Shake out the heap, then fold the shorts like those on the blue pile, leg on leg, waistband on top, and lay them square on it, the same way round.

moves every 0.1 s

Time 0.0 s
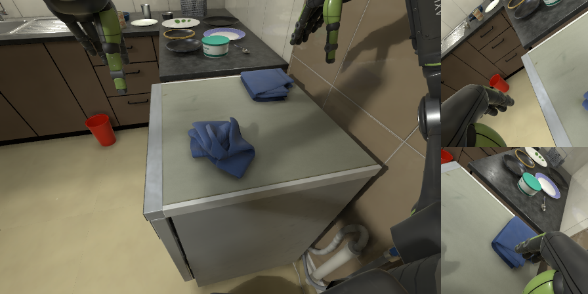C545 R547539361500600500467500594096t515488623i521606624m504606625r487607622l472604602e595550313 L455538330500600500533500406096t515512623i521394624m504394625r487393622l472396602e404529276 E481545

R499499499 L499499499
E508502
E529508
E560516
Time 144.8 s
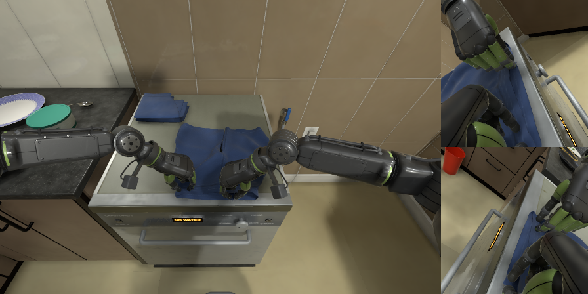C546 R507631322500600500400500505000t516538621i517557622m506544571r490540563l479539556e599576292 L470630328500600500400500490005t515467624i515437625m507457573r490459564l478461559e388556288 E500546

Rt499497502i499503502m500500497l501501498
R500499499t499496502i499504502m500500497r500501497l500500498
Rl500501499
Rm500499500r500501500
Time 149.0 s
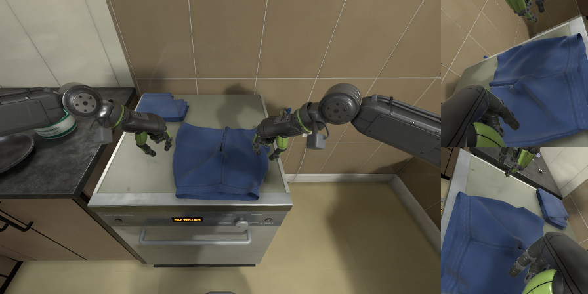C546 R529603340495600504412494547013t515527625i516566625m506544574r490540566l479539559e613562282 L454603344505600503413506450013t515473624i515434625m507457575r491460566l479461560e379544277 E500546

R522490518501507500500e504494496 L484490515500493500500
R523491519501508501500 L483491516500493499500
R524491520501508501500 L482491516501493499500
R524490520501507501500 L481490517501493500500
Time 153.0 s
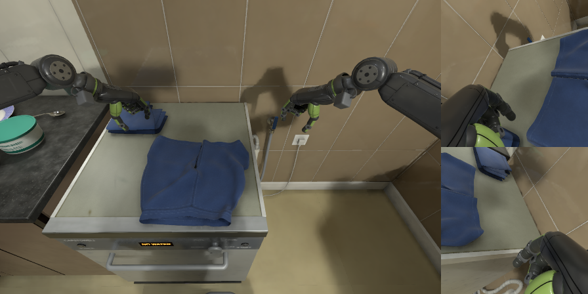C546 R553597365494600506423492563036t515512625i515583625m506544574r490540566l479539559e613560282 L433597366505600507425508434036t515488624i515417625m507457575r490460566l479461560e381544280 E500546

R481511496500490499500 L504509506502508502500
R477512496500488498500 L505510507502510502500
R475513495501486498500 L506512508503511502500
R473515495501486498500 L506513508503511502500
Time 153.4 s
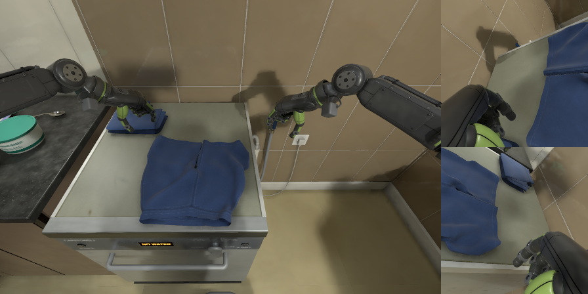C546 R543603363496600506412494548037t515511625i515583625m506544574r490540566l479539559e608563287 L435602370503599510416508446038t515490624i515417625m507457575r491460566l479461560e384548284 E500546

R474515495500486498500 L506513508503511503500
R474514495500486498500 L506512509503512503500
R474514494500485499500e482505514 L506513509503512502500
R474515495500486499500 L506513508502511502500
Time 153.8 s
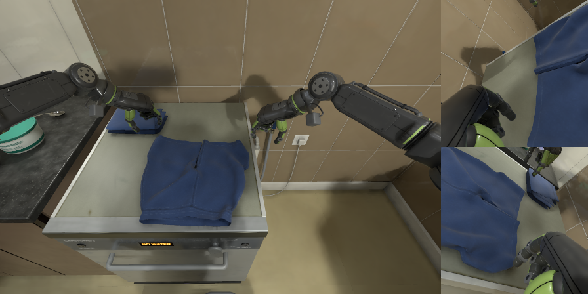C546 R532610361497600505404496528037t515511625i515583625m506544574r490540566l479539559e601566293 L438608374502599513408506462038t515490624i515417625m507457575r490460566l479461560e390553290 E500546

R474514495500486498500 L506513508502511503500
R476513495500487498500 L506511508503510503500
R480511496501489499500 L505509507503509502500
R484509496501491499500 L504507504502507501500
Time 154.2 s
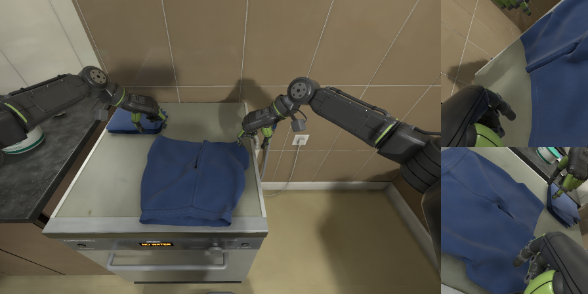C546 R522615360499600505401499511037t515511625i515583625m506544574r490540566l479539559e593569298 L440613378500599516403504476038t515490624i515417625m507457575r491460566l479461560e396557295 E500546

R487507496500493499500 L504506503501506501500
R490505497500494499500 L503504502501505501500
R493503498500496500500 L502502502501503501500
R496501498500498500500
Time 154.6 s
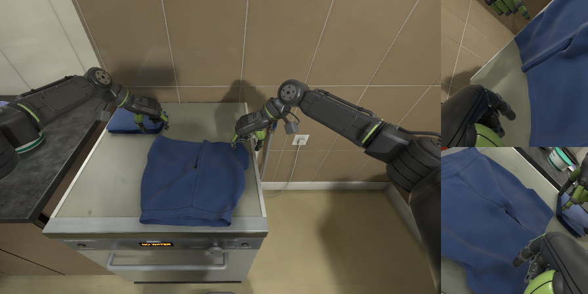C546 R518618359500600505400500503037t515511625i515583625m506544574r490540566l479539559e589571300 L441615379500599517402503482038t515490624i515417625m507457575r491460566l479461560e400559297 E500546

hold
L501499498
hold
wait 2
R501499499
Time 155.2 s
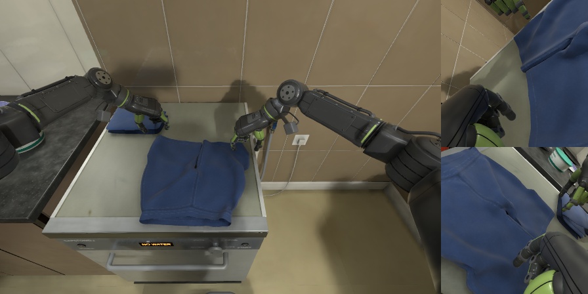C546 R518618359500600505400500503037t515511625i515583625m506544574r490540566l479539559e589571300 L441615379500598517402503482038t515490624i515417625m507457575r490460566l479461560e400559297 E500546

R502498499 L500499499500501500500
hold
L501498499
R500499499
hold
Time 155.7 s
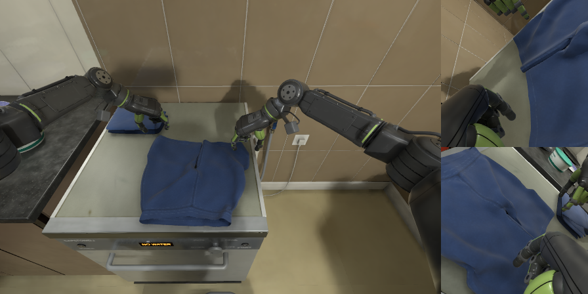C546 R518618359500600505400500503037t515511625i515583625m506544574r490540566l479539559e589571300 L441615379500599517402503483038t515490624i515417625m507457575r490460566l479461560e400559298 E500546

Rt500513500i500488500 L500499498t500487500i500512500
R501500499 L499500498
R502501499t500507500i500492500 L498501498t500496500i500504500
R503501499t501510498i501490498m500500499r500500499l500500499 L498502498500501501500t501491499i501509499m500500499r500499499l500500499
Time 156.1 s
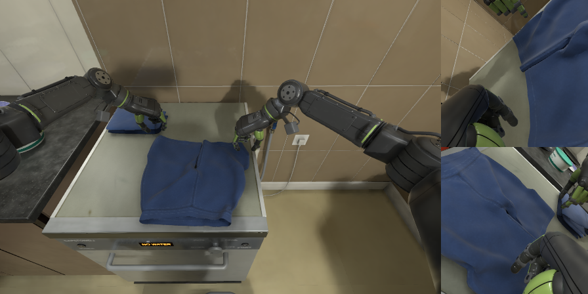C546 R518618359500600505400500503021t515522625i515572626m506543574r490540566l479539559e589571300 L440616379500598517402503483022t515479624i515427625m507457574r490460566l479461560e400559297 E500546

R503501500t500502500i500497500m499500500r499500500l500500501 L497503498500502501500t500498500i500504500m499500500l499500500e505500504
R503502500t501509498i501490498m500500499r500500499l500500499 L496505498500502500500t500498500l499500500e505502504
R503503500t499499500i499501500m500500501r500500501l500500501 L495505499500502500500t500492498i501509498m500500499l500500499
R504504500t499497500i499503500 L495506498500503501500t502480495i503521494m500500497r499500497l501500497
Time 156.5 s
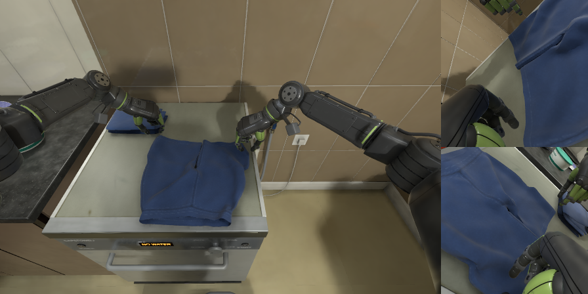C546 R520619360500600505400500503010t516529623i516564624m506543573r490540566l479539559e589572300 L438618379500599517401503486014t515474624i515433625m506457574r491459565l478461559e401560298 E500546

R504505500i499505501 L495507498501503501500t500502501i500497501m500500501r500501501l501500500
R504506500 L495507498501503500500m500500502
R503505499 L496507498500503500500i498487503r500500502
R502505499 L498507498500503501500l500500501
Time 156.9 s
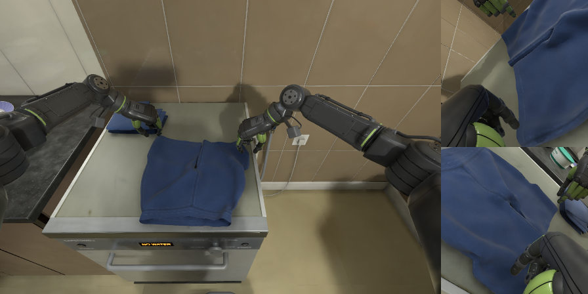C546 R521622360500600505400500503017t515524624i515569625m506543574r490540567l479539560e589573299 L436622379500598518401502490016t515475624i515432626m506457575r490460566l479461559e402562298 E500546

R501506499 L499508498500502501500t500501500
R501507499 L500507498
R500507499 L500507498500501500500
R500507499 L500508499
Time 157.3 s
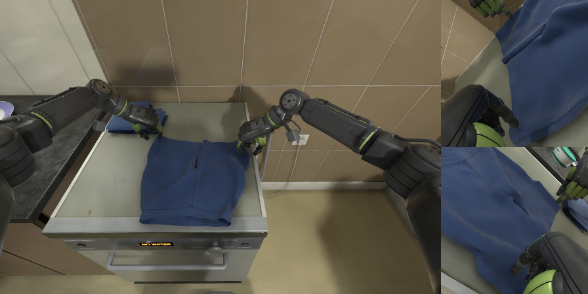C546 R521625360500600505400500503017t515524624i515569625m506543574r490540567l479539560e589575299 L436625379500598517400501492017t515476624i515431626m506457575r490460566l479461560e404564299 E500546

R500507499 L501507499
R500507499 L501506499
R500506499 L501505498
R501505499 L501504498
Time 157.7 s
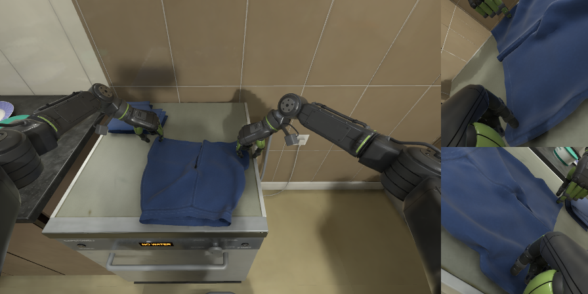C546 R521629360500600505400500503017t515524624i515569625m506543574r490540567l479539560e588576299 L436629379500598517400502493017t515476624i515431626m506457575r490460566l479461560e405567299 E500546

R501503498 L501503498
R501502498 L500502498
R501501499
Re498497502
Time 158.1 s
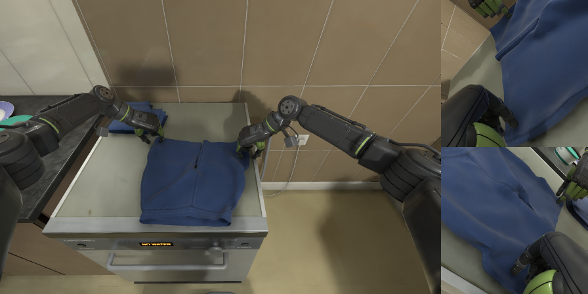C546 R521630360500600505400500503017t515525624i515569625m506543574r490540567l479539560e588577299 L436630379500598518400502493017t515476624i515431626m506457575r490460566l479461560e405567300 E500546

L500500499
L501500499
Rt501500501
R500501499t500504500i500496500 L501500499t500495500i500505500
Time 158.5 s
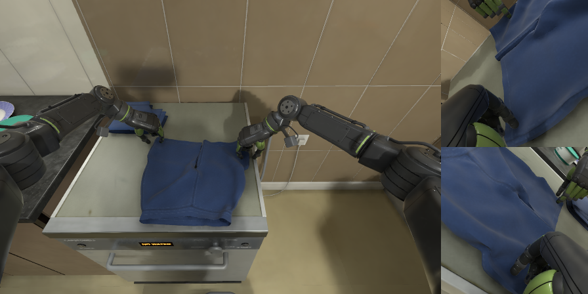C546 R521630360500600505400500503017t515524624i515569625m506543574r490540567l479539560e588576299 L436630379501598518400502493017t515476624i515431625m506457575r490460566l479461560e405567300 E500546

R498501499t500505500 L502500499i500505500
R496501499t500505500i500496500 L504500498t500495500i500506500
R496501499t500505500i500496500 L504500498t500495500i501506500
R496501498t500505500i500496500 L503500498t500496500i501505500
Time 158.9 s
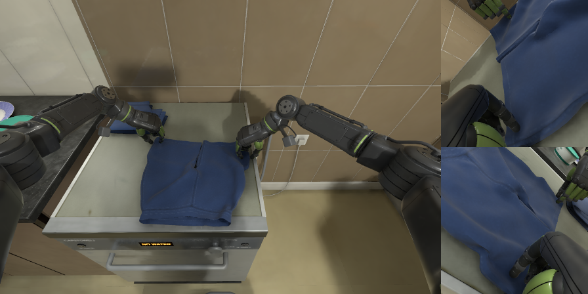C546 R520630361500600505400500503012t515527625i515565625m506543574r490540567l479539560e587576300 L437630379501598518400502493009t515471624i515437626m506457575r490460566l479461560e405567300 E500546

R497500498t500505500i500496500 L503500498t500496500i501506500
R498500498t500505500i500497501 L502500498t500496500i501506500
R498500499t500505500i500497501 L502500498t500495500i501505500
R498500499t500505500i500495500 Lt500495500i501506500
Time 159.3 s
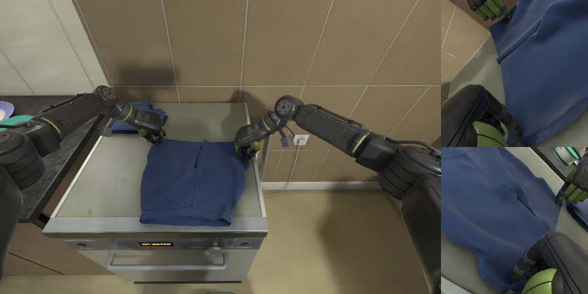C546 R519630360500600505400500503003t515534625i516560626m506543574r490540567l479539560e587576300 L438630379501598518400502493001t515466625i516443626m506457575r490460566l479461560e405567300 E500546

Rt500505500i501494500 L501501499t500494500i501506500
Rt500506500i501494500 L501501499t500494500i501507499
R500501498t500507499i501493499 Lt500494500i500507498
Rt500508499i501492498 Lt500492499
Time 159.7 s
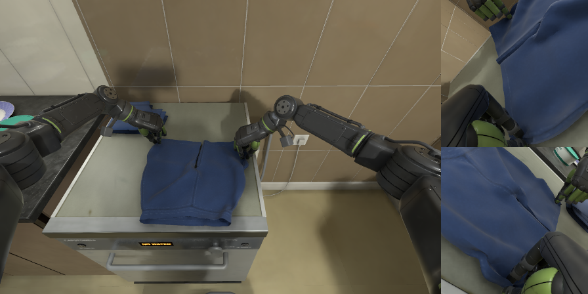C546 R518630361500600505400500503000t514537625i516555627m506543574r490540567l479539560e587576300 L439630379500598518400502493000t515462626i517447626m506457575r490460566l479461560e405567300 E500546

Rt501508499i501492498 Lt501488496i501510497m500500499
Rt502518494i503483494m500500498r500500498l500500498 Lt504474489i505525489m500500497r500500497l500499498
Rt504532485i506469485m500500497r500500497 Lt506461479i508537478l501500497
Rt507542476i509460475m500500497r500500497l501500497 Lt506458476i509539475m500500497r500500497l501500497
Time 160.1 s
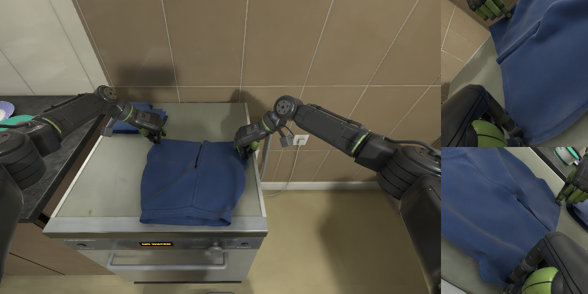C546 R518630360500600505400500503000t514539626i517552626m506543573r490540565l478539558e587576300 L439630379500598518400502493000t513461625i517449626m506457572r490460564l479461558e405567300 E500546

Rm500500497r500500497 Lm500500497r500500497l501499498
Rm500500497r500500497l501501497 Lm500500497r500500497l501500498
R500500499m500500497r500500497 Lt511462478i508535477m500500497r500500497l500500498
Rm500500497r500500497l500500498 Lt511475485i504519486m500500497r500500497l500500498
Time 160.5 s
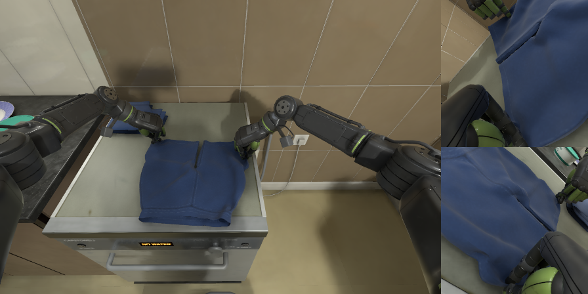C546 R518630360500600505400500503000t514539625i517552626m506544569r490540561l479540555e587576300 L439631379500598517400501493000t509444618i520468616m506455568r490460561l479460555e405567300 E500546

Rm500500497r500500497l500500498 Li503515489m500500497l500500498
Rm500500497l500500498 Lm500500497r500499497l500499498
Rm500500497r500501498l500501498 Lt511478488i504517487m500500497l500499498
Rl500501498
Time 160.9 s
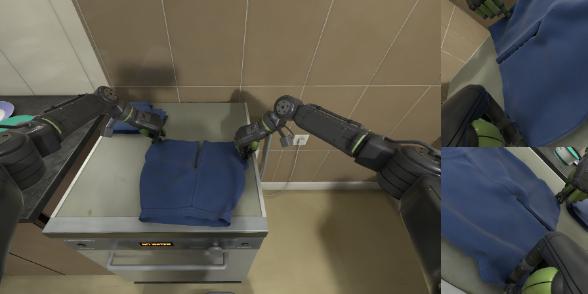C546 R518630360500600505400500503000t514539625i517552626m506544564r490540558l479541552e587576300 L439630379500598517400502493000t508444618i520467618m506453567r490459557l479459552e405567300 E500546

Rm500501498 Lt510483491i503512491m500501499
R500499499r499501499l500501499 L500498498t508503501i499492502m500501501r500501502l501501503
R500497499m500501499 L500497498t504526506i496471508m500503505r500500505l501502507
R501495499r500501499 L500496499t504530506i496463508m500502504r500501505l500501506
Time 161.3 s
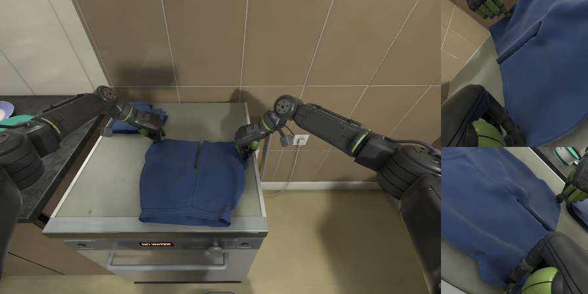C546 R518629360500600505400500503000t514539625i517552626m506545563r490541557l478542551e587576300 L438630379500598517400502493000t508454620i518455621m506455570r491460561l479461556e405567299 E500546

R501492500r500502499 L501495499t505536505i496466507m500501504
R501490500 L501493498t508529502i498477502r500500502l500500502
R501489500 L501492498t505515500i499491500m500500502r500500502
R502488501 L501492498t501501500i499497499
